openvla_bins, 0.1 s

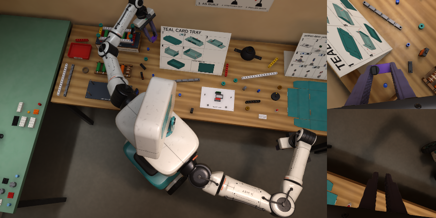R 600 197 1261, 5 31 95, -99 11 1, 16. L -64 -437 1494, 30 48 82, -66 73 -18, 39. Base. Camera 1524, -4 -30 -95

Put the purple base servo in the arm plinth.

128 128 128 128 128 128 31 138 134 123 139 137 149 55 128 128 128
